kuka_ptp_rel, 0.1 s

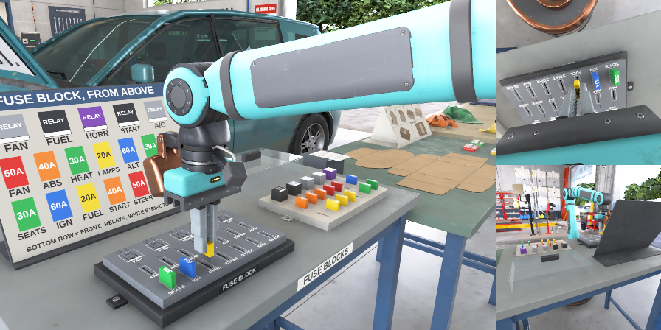R joints 5 -19 120 0 79 6, 460 -33 73, 0 0 -100, 18 98 0, 8. Camera 123 389 354, 51 -81 -28, -85 -53 1

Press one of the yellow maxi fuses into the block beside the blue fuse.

PTP_REL {A1 0.00, A2 0.02, A3 0.14, A4 0.00, A5 -0.15, A6 0.00}
GRIP(0.0)
